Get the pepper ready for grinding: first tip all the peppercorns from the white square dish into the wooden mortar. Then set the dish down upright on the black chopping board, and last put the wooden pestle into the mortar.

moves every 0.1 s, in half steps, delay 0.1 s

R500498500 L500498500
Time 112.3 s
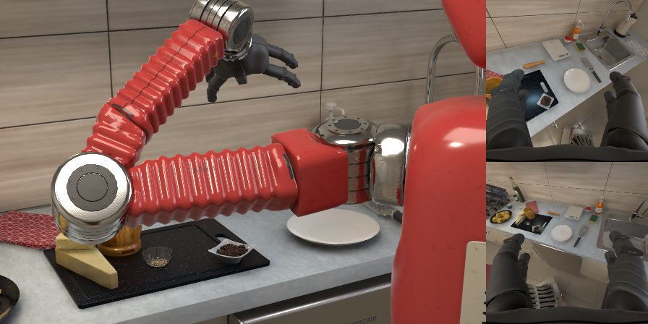C517 R646537571432547556565505576126t518426647i518574647m482574647r482426647e724579517 L504560572520554582598481489126t518574647i518426647m482426647r482574647e452579473

L497500501499500502500t500496500i500504500m500504500r500496500
L497502503497498503500t500493500i500508500m500508500r500492500
L494504506492494506500t500490500i500510500m500510500r500490500
L488508511487492508500t500490500i500510500m500510500r500490500
L483516518483490513500t500491500i500510500m500510500r500490500
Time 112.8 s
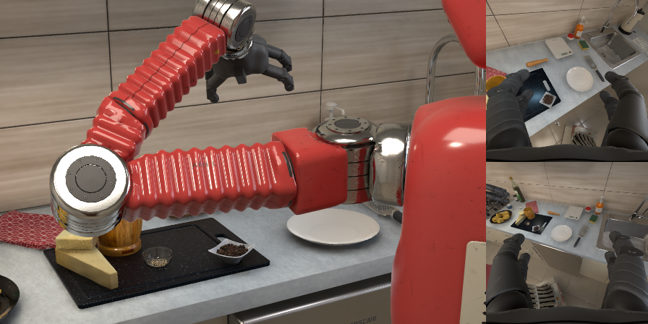C517 R646537571432547556565505576126t518426647i518574647m482574647r482426647e724579517 L502562574515559579599484493110t518563647i518437647m482437647r482563647e452575475

L479522524479486518500t500493500i500510500m500510500r500490500
L478524526475484519500t500495500i500511500m500511500r500489500
L478526528474484521500t500495500i500511500m500511500r500489500
L481528530473484523500t500494500i500511500m500511500r500489500
L485530531474484521500t500493500i500511500m500511500r500489500
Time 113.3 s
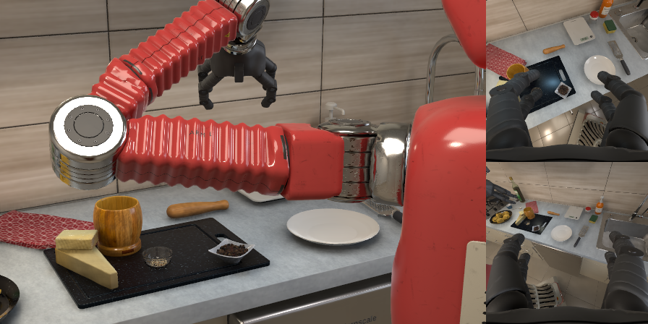C517 R646537571432547556565505576126t518426647i518574647m482574647r482426647e724579517 L497569580495574567600500507086t518554647i518451647m482451647r482549647e450564486

L491534533472484520500t500492500i500512500m500512500r500488500
L497534535474484521500t500491500i500512500m500512500r500488500
L500530530479486518500t500491500i500512500m500512500r500488500
L502520520485490512500t500491500i500512500m500512500r500488500
L501512509491494508500t500491500i500512500m500512500r500488500
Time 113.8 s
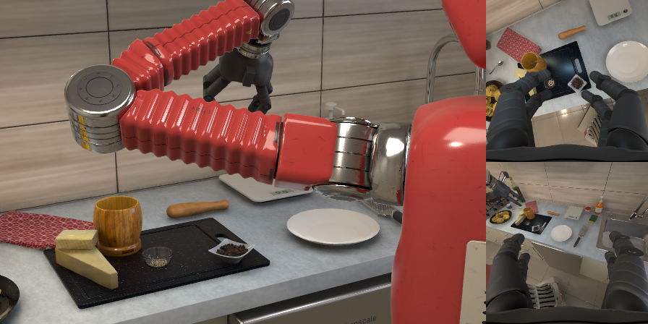C517 R646537571432547556565505576126t518426647i518574647m482574647r482426647e724579517 L495578588473585545596521518053t518540647i518470647m482470647r482530647e451560515

L502510505494496506500t500490500i500512500m500512500r500488500
L504510508494496506500t500490500i500511500m500511500r500489500
L505512510494496506500t500489500i500506500m500506500r500494500e509516541
L502512511494496506500t500489500i500504500m500504500r500496500e509506530
L502512507492496506500t500489500e507494522
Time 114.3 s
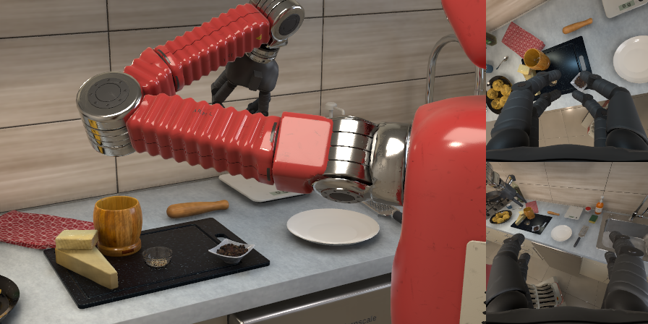C517 R646537571432547556565505576126t518426647i518574647m482574647r482426647e724579517 L495582591467586538594527520024t518523647i518483647m482483647r482517647e453564526

R499496496 L502510505492494504500t500494500e506486515
L504510506494496504500t500498499i500502499m500502499r500498499e507480511
L506512506494498504500t500497500i500501500m500501500r500499500e508472507
L506512506494496504500
L506510506494496504500t500498500
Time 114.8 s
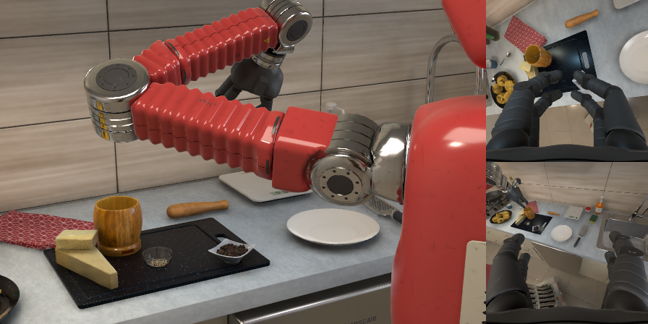C517 R646537571432547556565505576126t518426647i518574647m482574647r482426647e724579517 L496586592461587531592533522014t518515647i518485647m482485647r482515647e454556528

L508510507494498504500
L506510506495498502500e515456501
L506510506495496502500e516458503
L510520508492494506500e530438512
L521536513485492512500e553410531
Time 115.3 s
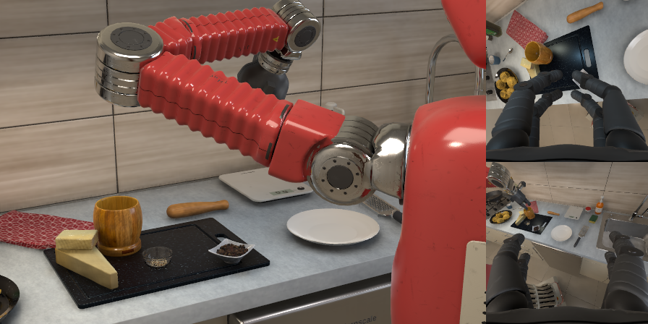C517 R646537571432547556565505576126t518426647i518574647m482574647r482426647e724579517 L498589594457587525590537524014t518515647i518485647m482485647r482515647e458546528

L530548517482490515500e580396551
L539558516480488516500e598408572
L542564512480488514500e598444584
L545572505478488514500
L549578498478488514500
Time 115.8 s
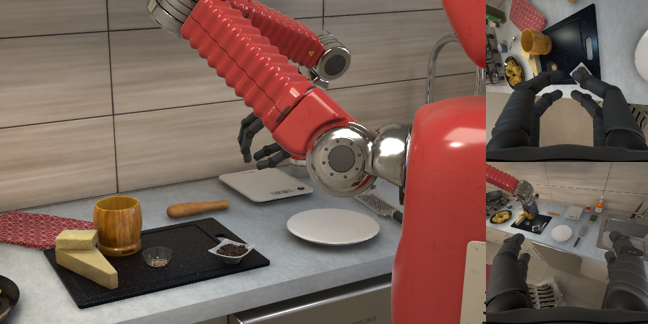C517 R646537571432547556565505576126t518426647i518574647m482574647r482426647e724579517 L508606597442582503580556524014t518515647i518485647m482485647r482515647e484522549

L548576491480488514500e576526592
L541576486483488513500e552554583
L524572485486490510500e526568566
L510572484487492508500e522560552
L500560487490496505500e520542534
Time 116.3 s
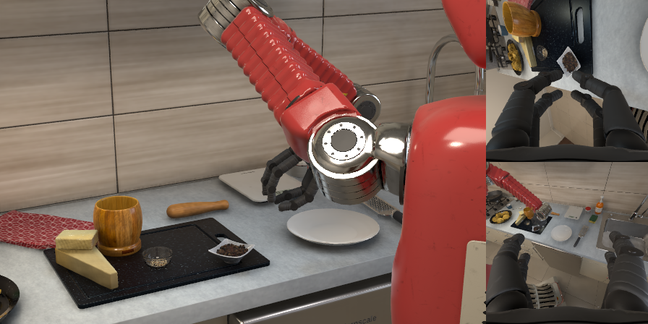C517 R646537571432547556565505576126t518426647i518574647m482574647r482426647e724579517 L516627594434573484570568521014t518515647i518485647m482485647r482515647e499535570

L495546490494496504500e515532524
L492532493497498503500e507522515
L491520497e504512508
L494510498
L499500497500500500500
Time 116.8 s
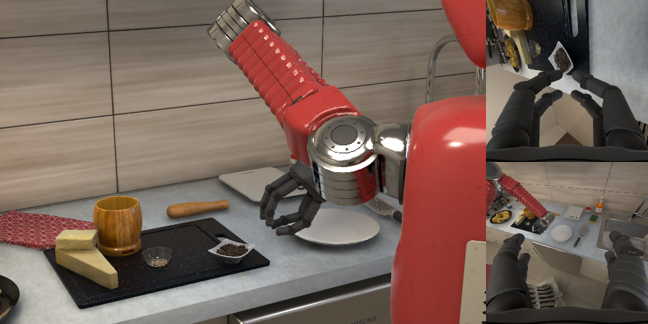C517 R646537571432547556565505576126t518426647i518574647m482574647r482426647e724579517 L515635593432571480568571520014t518515647i518485647m482485647r482515647e501540573

hold
hold
L499498497
hold
hold
L499496497
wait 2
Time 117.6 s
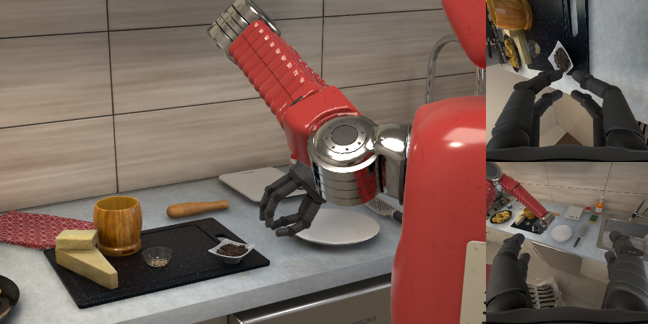C517 R646537571432547556565505576126t518426647i518574647m482574647r482426647e724579517 L515635592432571480568571520014t518515647i518485647m482485647r482515647e501539573

L495504496
L491514495
L484528492
L478536490
L476536490
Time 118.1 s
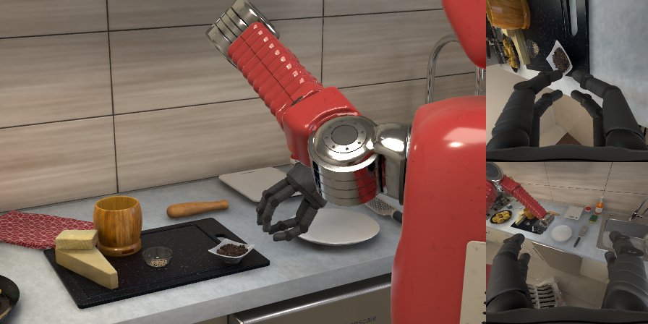C517 R646537571432547556565505576126t518426647i518574647m482574647r482426647e724579517 L512640591432570480568571520014t518515647i518485647m482485647r482515647e500542574

L478530490
L478524490
L481516493
L485510495
L491506495
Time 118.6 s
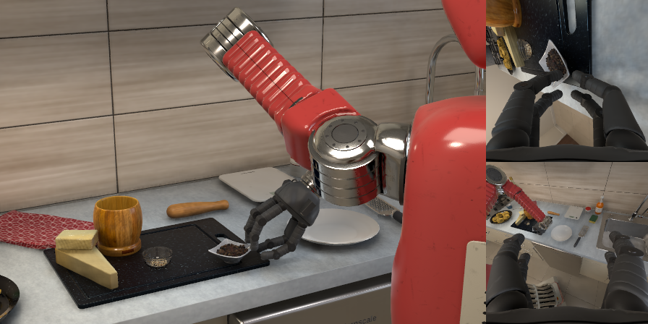C517 R646537571432547556565505576126t518426647i518574647m482574647r482426647e724579517 L507647590432570480568571520014t518515647i518485647m482485647r482515647e497545574

hold
hold
hold
Lt500497500i500504500m500504500r500496500
Lt500495500i500506500m500506500r500494500
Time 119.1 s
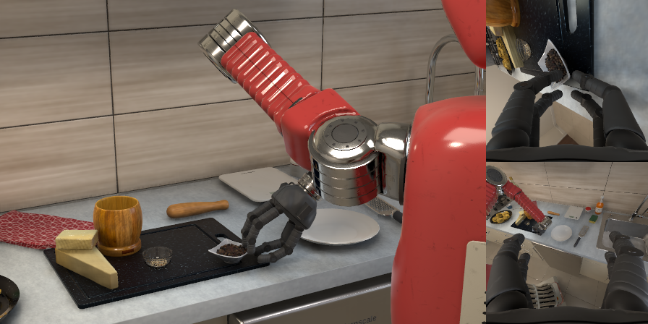C517 R646537571432547556565505576126t518426647i518574647m482574647r482426647e724579517 L506648589432570480568571520014t518515647i518485647m482485647r482515647e497546574

Lt500495500i500506500m500506500r500494500
Lt500495500i500506499m500506499r500494499
Lt500495500i500506499m500506499r500494499
Lt500495500
L498494499t500495498i500508497m500507497r500493497
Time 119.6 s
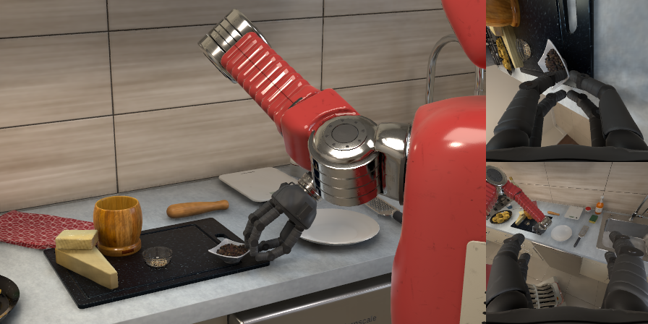C517 R646537571432547556565505576126t518426647i518574647m482574647r482426647e724579517 L506648589432571480568571520000t518508647i518492647m482493647r482507647e497546574

L498490499t500484492i500523488m500522488r500478488
L499480497t500476485i500535477m500534478r500466478
L501466498499500502500t500474484i500536475m500535476r500465476
L503448499499500504500
L503434497498500506500t500478488i500533479m500531480r500469480
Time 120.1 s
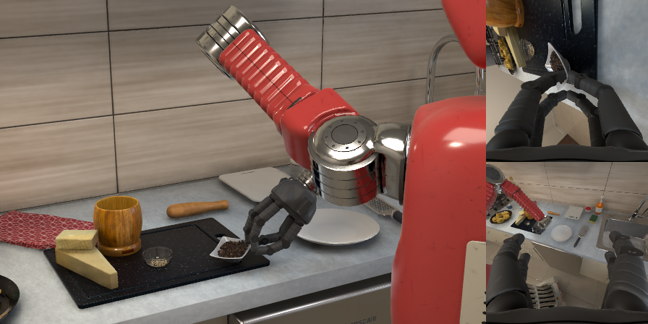C517 R646537571432547556565505576126t518426647i518574647m482574647r482426647e724579517 L506643589431570480567571520000t518506646i518494647m482495646r482505646e496542572

L503424497497500508500t500484492i500525486m500523487r500477487e494468481
L501420498497500508500m500524487r500476487
L493428502497498508500t500481490i500529483m500527484r500473484
L480440508497498508500t500479488i500532480m500530481r500470481
L461456516497500508500t500477486i500535477m500533478r500467478
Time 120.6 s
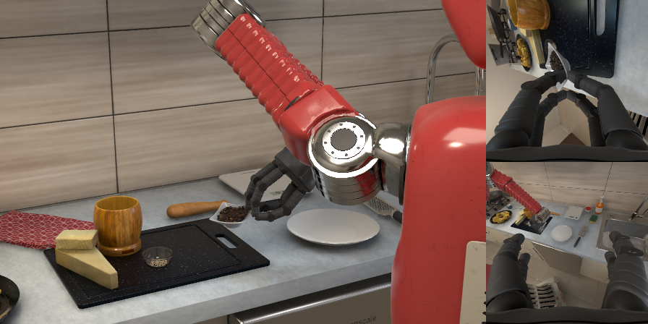C517 R646537571432547556565505576126t518426647i518574647m482574647r482426647e724579517 L506625589428566479564575519000t518506646i518494647m482495646r482505646e494535567

L443476523t500476485i500536475m500535476r500465476
L431488527499500504500
L426490530501500504500r500466476
L426492532501500504500
L426492532501500504500
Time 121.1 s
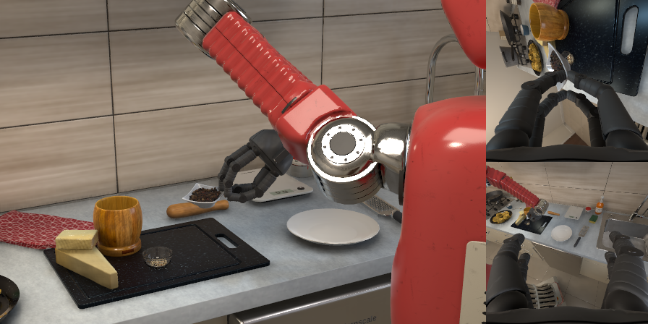C517 R646537571432547556565505576126t518426647i518574647m482574647r482426647e724579517 L489619596426563478560578518000t518506646i518494647m482495646r482505646e486534561

L424492531
L424492531499502504500e475516487
L431494529499502504500
L436494527
L448494522501500503500
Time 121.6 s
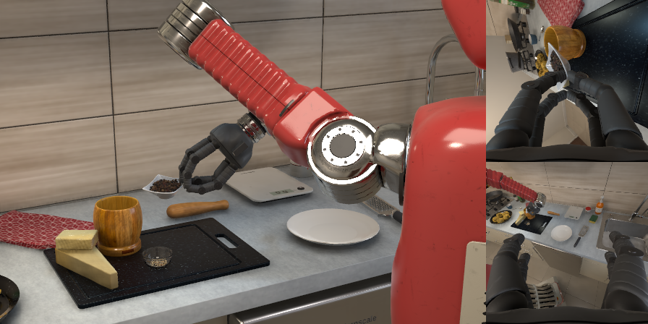C517 R646537571432547556565505576126t518426647i518574647m482574647r482426647e724579517 L469618605424561477558579517000t518506646i518494647m482495646r482505646e480538558

L466494514
L481496506
L493496502
hold
hold
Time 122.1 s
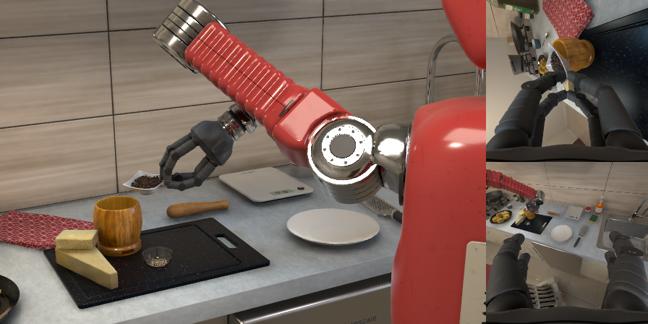C517 R646537571432547556565505576126t518426647i518574647m482574647r482426647e724579517 L463617608424560477558580517000t518506646i518494647m482495646r482505646e479538557

hold
hold
L502496501
hold
hold
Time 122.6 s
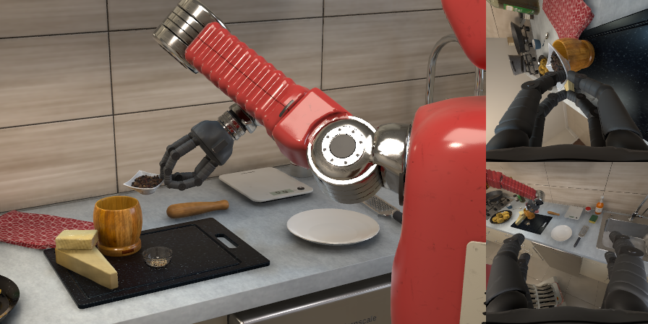C517 R646537571432547556565505576126t518426647i518574647m482574647r482426647e724579517 L463617608423560477558580517000t518506646i518494647m482495646r482505646e480538557

hold
L499496497499504497500
L496494499496508492500
L494490498494512485500
L492486497495516479500
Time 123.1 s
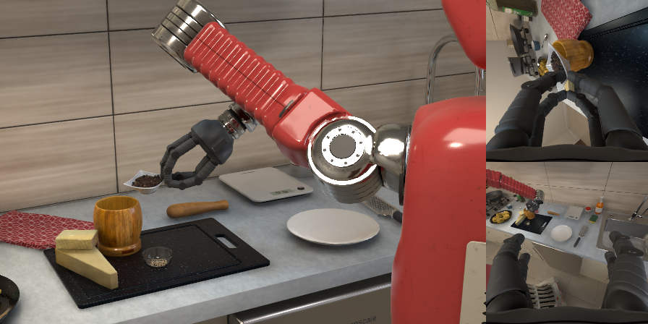C517 R646537571432547556565505576126t518426647i518574647m482574647r482426647e724579517 L463617608425563479561578514000t518506646i518494647m482495646r482505646e477538555

L489484496496514473500
L484482497500510470500
L482482496507504468500
L483482494509502467500
L482484492509500467500
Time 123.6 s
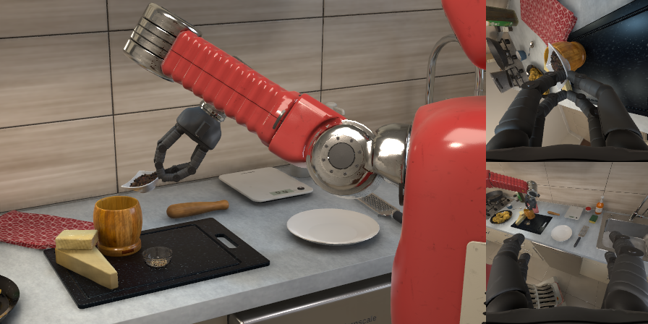C517 R646537571432547556565505576126t518426647i518574647m482574647r482426647e724579517 L460614608440579485579561507000t518506646i518494647m482495646r482505646e467541544

L479484493509500467500e454550448
L479488493509500469500
L481490493507500475500
L485490495505500479500
L487490494505500480500
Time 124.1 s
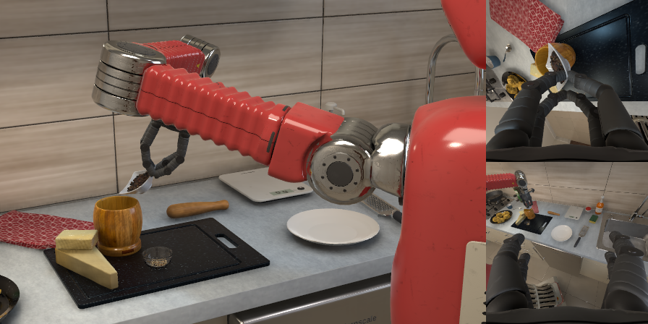C517 R646537571432547556565505576126t518426647i518574647m482574647r482426647e724579517 L456611607466594493593535511000t519506646i518494647m482495646r482505646e457552531

L487492494506500483500
L487492495506498483500
L487492495504498482500
L487492495504500482500
L485492495506500483500
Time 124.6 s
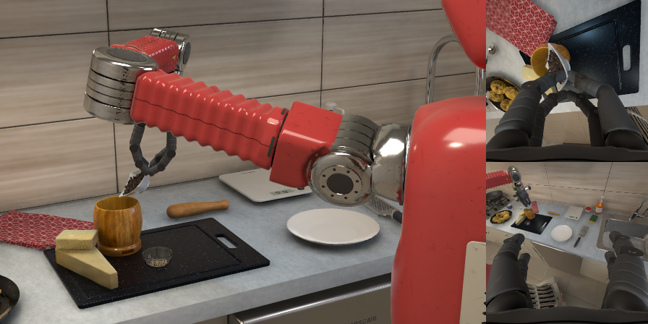C517 R646537571432547556565505576126t518426647i518574647m482574647r482426647e724579517 L453610606484599498598516513000t519506646i518494647m482495646r482505646e454553525

L486492493506500483500
L486492493504500482500
L487494495504500482500
L484494497506500483500
L485494495506500483500
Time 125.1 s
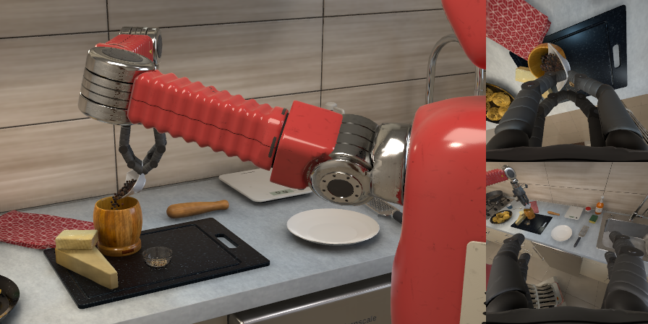C517 R646537571432547556565505576126t518426647i518574647m482574647r482426647e724579517 L450609605500600502599500513000t519506646i518494647m482495646r482505646e453552521

L484494492506500483500
L483494494504500482500
L483494494505500480500
L481496493505500479500
L477494492508500477500
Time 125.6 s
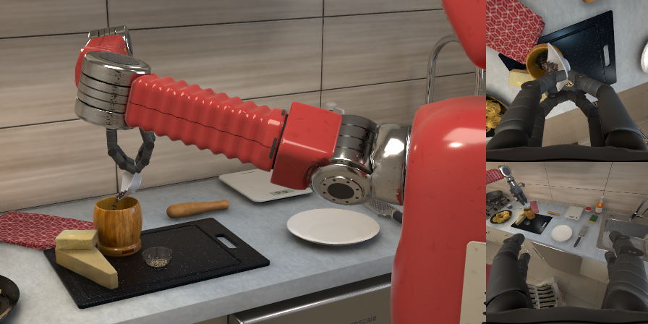C517 R646537571432547556565505576126t518426647i518574647m482574647r482426647e724579517 L446608604515599507598484513000t519506646i518494647m482495646r482505646e453553519

L479494493508500477500
L485496495506500483500
L491498497502500488500t500478487i500533478m500531479r500469479
L494498498t500485492i500525486m500523487r500477487
Lt500489495i500518491m500517492r500483492
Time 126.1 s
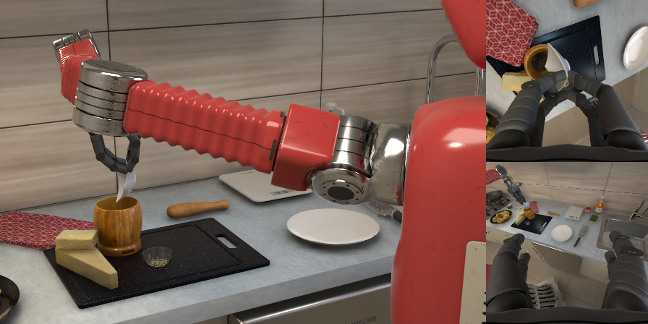C517 R646537571432547556565505576126t518426647i518574647m482574647r482426647e724579517 L442608603532594512594467511000t519506646i518494647m482495646r482505646e452556519

hold
L501496498
hold
hold
hold
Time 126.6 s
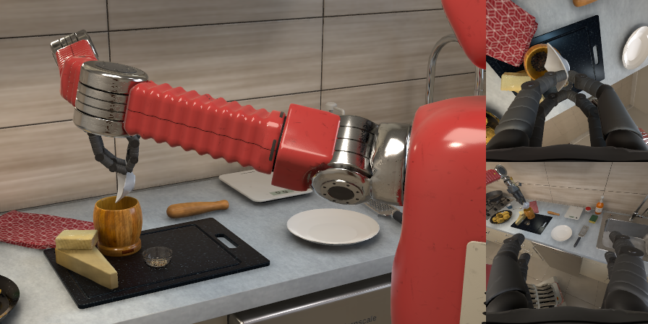C517 R646537571432547556565505576126t518426647i518574647m482574647r482426647e724579517 L442608603533594512593466511000t519506646i518494647m482495647r482505647e452556519

hold
L504494499501500504500
L508490501499500510500
L516486501496500518500
L527482503494500523500
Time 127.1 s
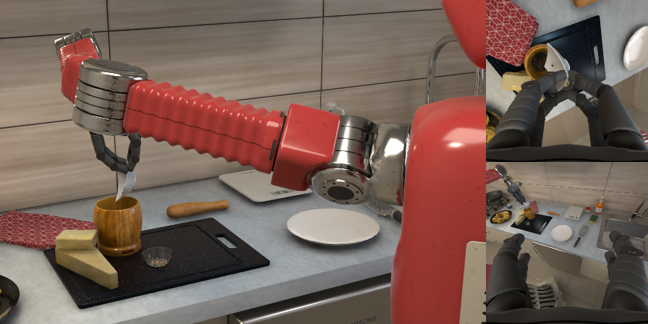C517 R646537571432547556565505576126t518426647i518574647m482574647r482426647e724579517 L443607603529595511594469512000t519506646i518494647m482495647r482505647e452555518

L538484500494502530500
L547490497493502533500
L563500490490500535500
L575508484490500535500e508478503
L583514480490500535500
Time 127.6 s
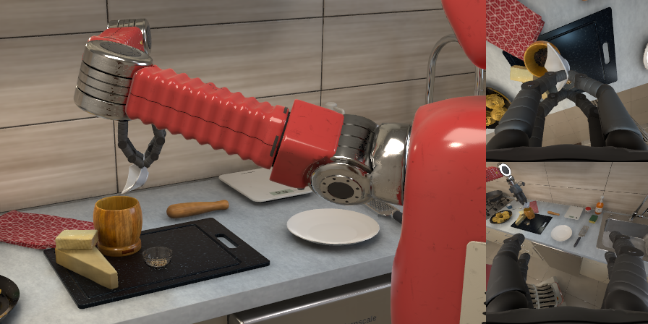C517 R646537571432547556565505576126t518426647i518574647m482574647r482426647e724579517 L455605602499600503599500512000t519506646i518494647m482495647r482505647e454547518

L586516479491500533500t500487493i500520489m500519489r500481489
L588520477490500535500t500488494i500519490m500518491r500482491
L586520477491500533500t500487493i500520489m500519489r500481489e509522554
L572518480493500527500m500519490r500481490e508530556
L554514485495498521500t500488494i500519490m500518491r500482491e517506550
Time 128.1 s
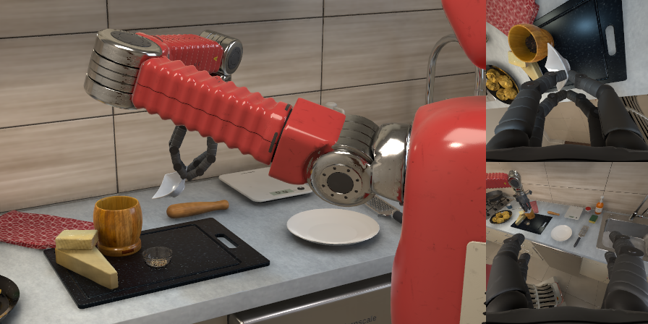C517 R646537571432547556565505576126t518426647i518574647m482574647r482426647e724579517 L477611596468595495594532510000t519506646i518494647m482495646r482505646e457549529

L547510487493498519500e532462547
L547516487493500521500t500487494i500520489m500519490r500481490e552428552
L548528489493500525500t500484492i500524487m500523487r500477487e575416566
L544544488492500529500t500482490i500527483m500526484r500474484e585436580
L532564492490500528500t500480489i500530481m500529482r500471482
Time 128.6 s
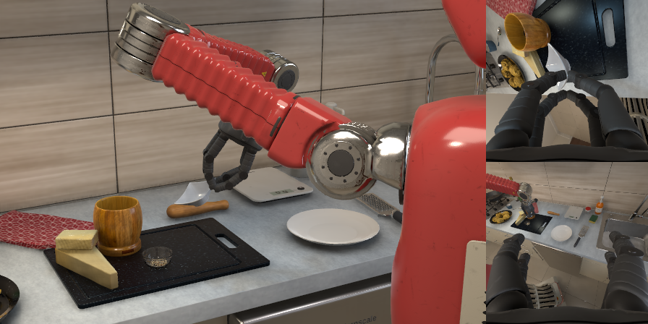C517 R646537571432547556565505576126t518426647i518574647m482574647r482426647e724579517 L489616593448584489584553509000t519506646i518494647m482495646r482505646e472533545

L518578496490500528500t500477486i500535476m500533477r500467477
L509586499491500531500t500476485i500536475m500535476r500465476
L504588499491500531500
L504578499493500525500
L503564499495500520500
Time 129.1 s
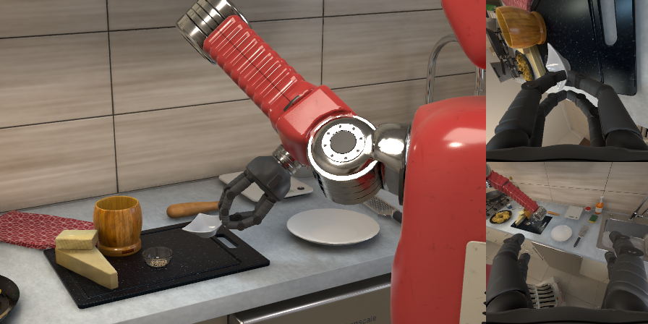C517 R646537571432547556565505576126t518426647i518574647m482574647r482426647e724579517 L493638592426565481565576503000t519506646i518494647m482495646r482505646e495540570

L501544498e531538534
L499526497499502504500e500530513
L499512497e490526505
L499506497t500482490i500529482m500528483r500472483e487518500
Lt500488494i500520489m500519490r500481490e490512499
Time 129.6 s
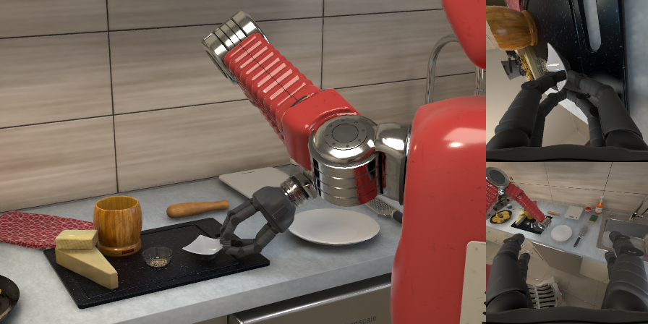C517 R646537571432547556565505576126t518426647i518574647m482574647r482426647e724579517 L493647592421559481560580501000t519506646i518494647m482495646r482505646e498547575

Lt500489495i500518490m500517491r500483491
L498498499
hold
hold
hold
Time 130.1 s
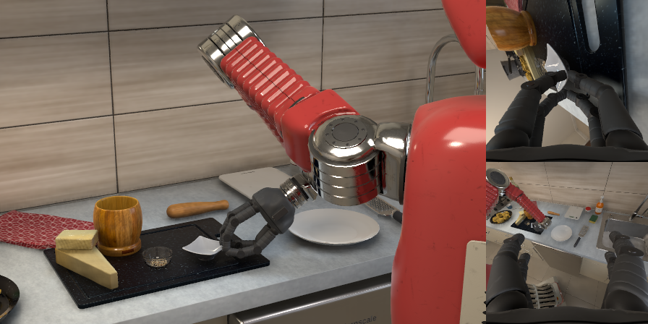C517 R646537571432547556565505576126t518426647i518574647m482574647r482426647e724579517 L493647593421559481560580501000t519507646i518494647m482495646r482505646e496548575

Lt500494498i500510496m500509496r500491496
Lt500501500i500501500m500501500r500499500
Li500499500m500499500r500501500
hold
Lt500500499i500499499m500500499r500500499
Lt500501499m500499499r500501499
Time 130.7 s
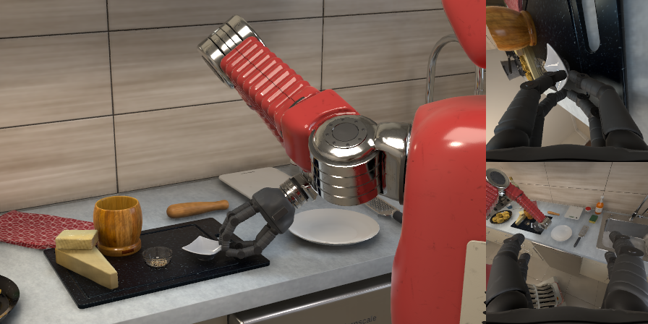C517 R646537571432547556565505576126t518426647i518574647m482574647r482426647e724579517 L493647593421559481560580501001t519509646i518492647m482492647r482507647e496548575

Lt500505500i500495500m500496500r500504500
L501498498t500509500i500491500m500491500r500509500
Lt500507500i500492500
Lt500503500
Li500499500
hold
L503494499
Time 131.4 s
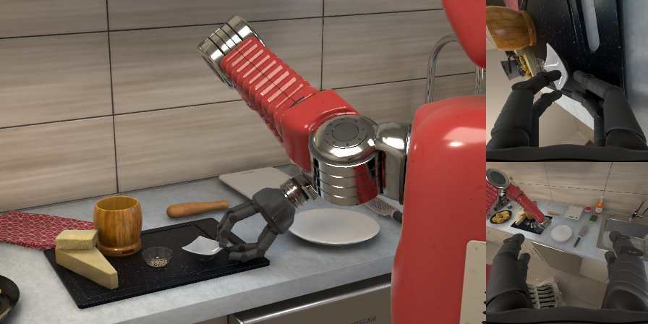C517 R646537571432547556565505576126t518426647i518574647m482574647r482426647e724579517 L493647592421559481560580501017t519516646i518483647m482484647r482516647e496548575

L508490501
L516480503
L525466507
L527450507
L521436505
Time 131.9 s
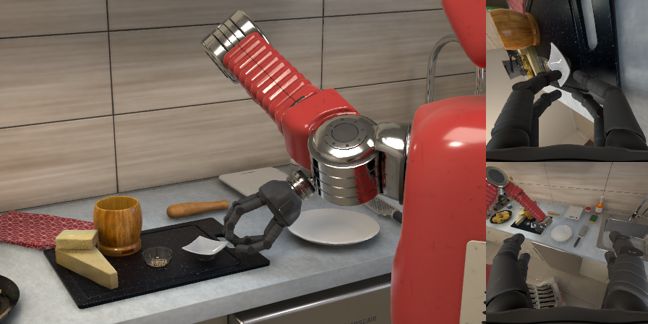C517 R646537571432547556565505576126t518426647i518574647m482574647r482426647e724579517 L497642594422559481560580501016t519516646i518484647m482484647r482516647e498546575

L513438500
L506450500
L503470499
L500486500
hold
